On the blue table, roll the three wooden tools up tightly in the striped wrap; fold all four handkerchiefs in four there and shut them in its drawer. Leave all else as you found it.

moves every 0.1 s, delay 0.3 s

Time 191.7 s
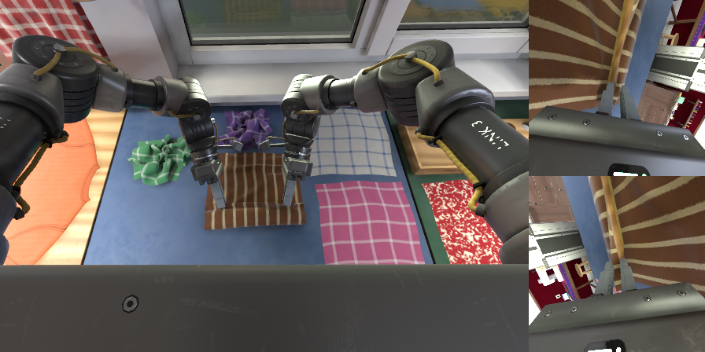C561 R518666314483569430496571570013e564575327 L475666313524569432504430429013e424572327 E500562

R500500508503500500511 L500500508502500500511
R499500507504500501500 L500499507504500500500
R500498505506500501509 L500498505506500500509
R500496502508500500500 L500496503509500501500
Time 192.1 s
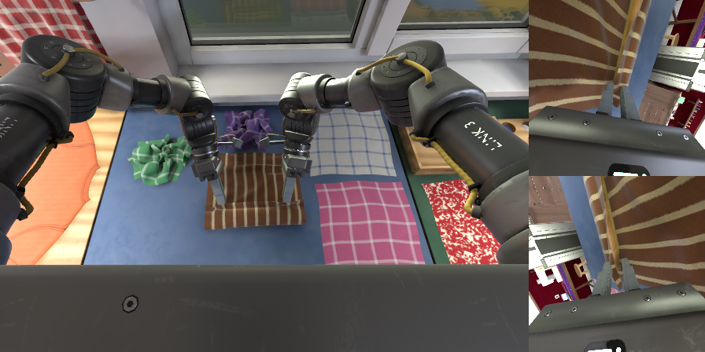C561 R518667317483570430496570571019e561575327 L475667315524570432504430429019e426573327 E500562

R500493500510500500508 L500493500511500501508
R500489499513500501500 L500489499513500501500
R501487499514500501509 L500488498513500500509
R500488499512500501500 L500488499512500500500
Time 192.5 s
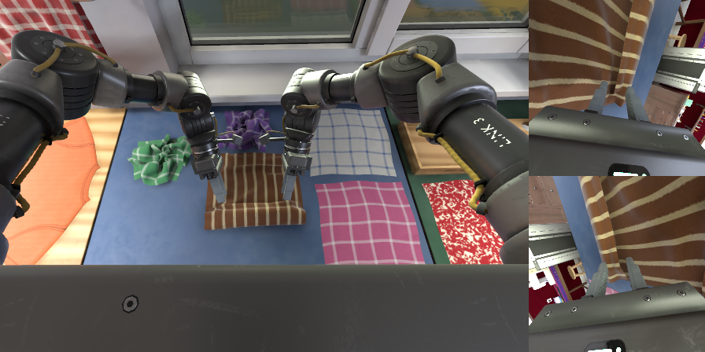C561 R518666319483575436496565576033e565573328 L475666318524575438504435424033e423570327 E500562

R500492499508500501500 L500491499509500500500
R500495500504500500500
hold
R500500500500500500500
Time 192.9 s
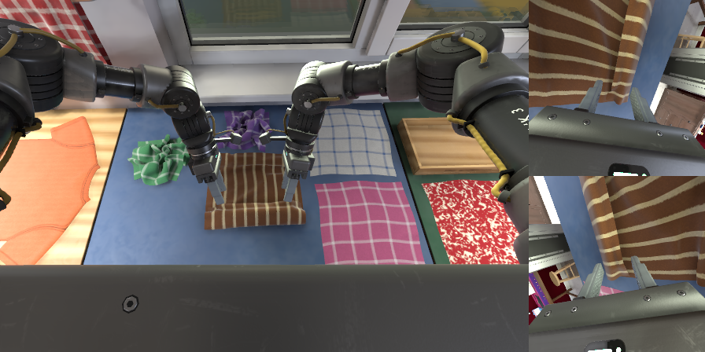C561 R518662319482585450495550586050e577568329 L475662317523584452504450414050e414565326 E500562

hold
R500500499500500500503 L500500499500500500503
R498500497502500500500 L502500497503500501500e501496501
R496500494505500500505 L504500495505500501504
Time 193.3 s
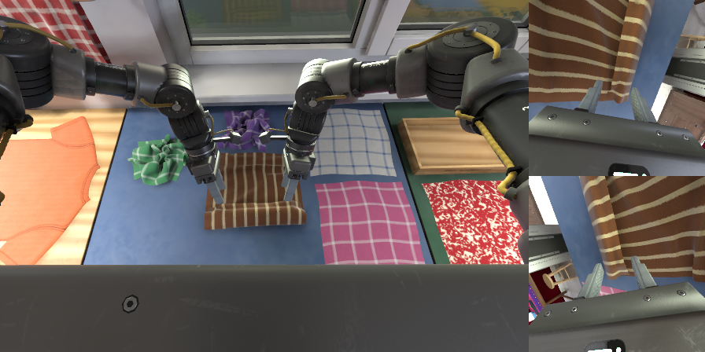C561 R518661319482586453495547588050e579567329 L475661317523586455505453412050e413564326 E500562

R494500492508500500500 L507499492508500501500
R493499491509500500500 L508499491509500501500
R492498490510500500500 L509498490510500502500
R493498490510499499505 L508498491510500502505
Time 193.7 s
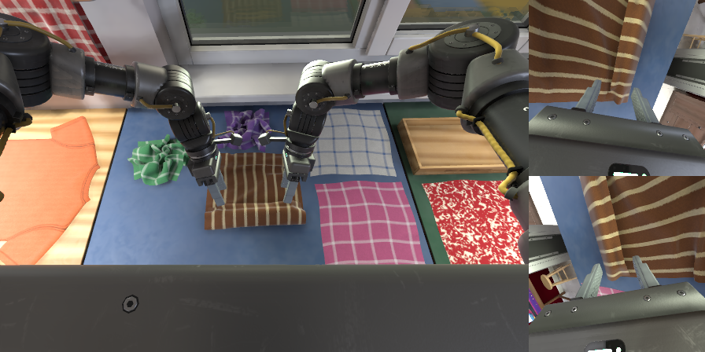C561 R518661318482588456495544590055e579567329 L476661316523588458505456410055e413563326 E500562

R493499491510499499500e497495501 L508499491510501501500
R494499491510499500500e496496501 L507499491510501501500
R495500491510500500500e496497501 L505500490509500502500
R497500491509500500500 L504500491509500502500
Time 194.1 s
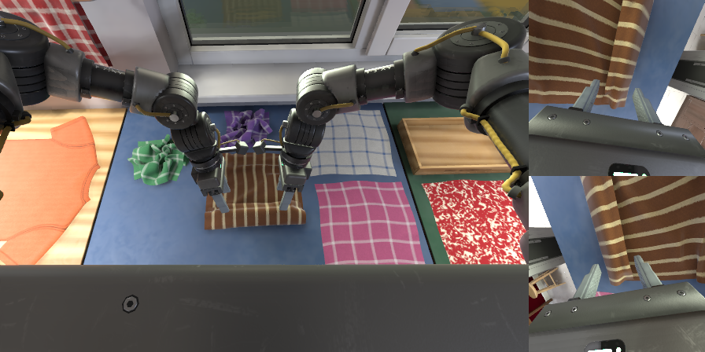C561 R515661314483593468495532595060e580567329 L479660313521593470506468405060e413562326 E500562

R499501492508500500500 L502501492508500501500
R500502494508500500503 L501502494508501501503
R500504494508500500500 L500504493508500501500
R500506493508500500500 L500506493508500500500
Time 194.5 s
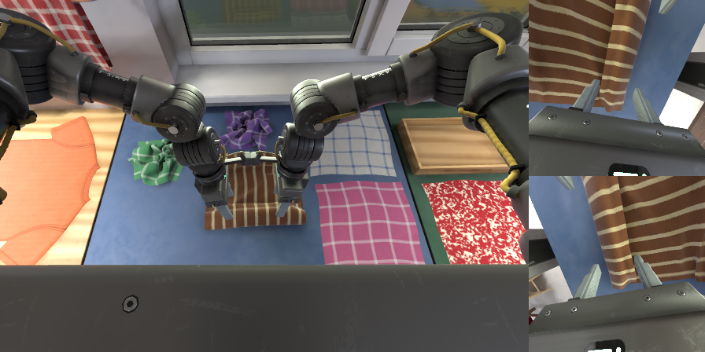C561 R513661311483597480495519598060e579566329 L481660309519597482506481402060e415562327 E500562

R500507493507500500500 L500507493507500500500
R500508494507500500500 L500508495506500500500
R500507496505500500500 L500507496505500500500
R500507497504500501500 L500507497504500500500
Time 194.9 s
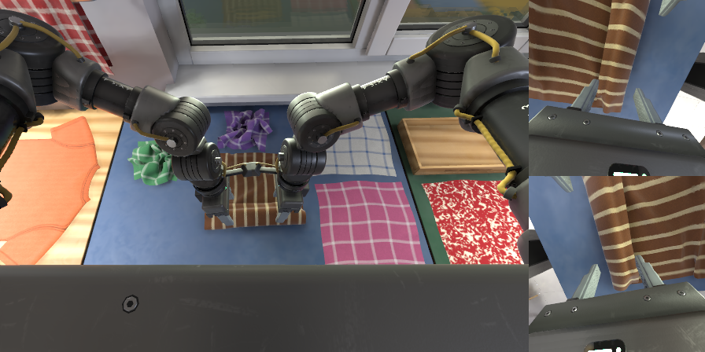C561 R513662308483598491495508600063e577567329 L481662307518598493505492400063e417564327 E500562

R500507499 L500507498503500500500
R501508499501500500500 L500508499
R501508500501500500500 L500508500
R500508499 L500508500
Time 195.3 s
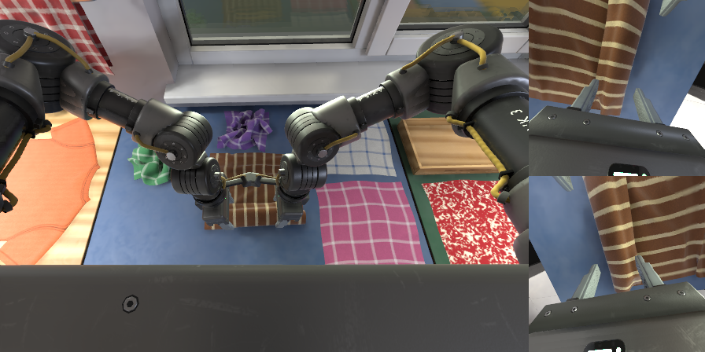C561 R513665307483598498495501600063e576570328 L481665305518598500506499400063e419567327 E500562

R500508499 L500509500501500501500e505505500
R500509500 L500509500e504505500
R500509500501500500500 L501508499e502505500
R500508500 L500508499e500507498
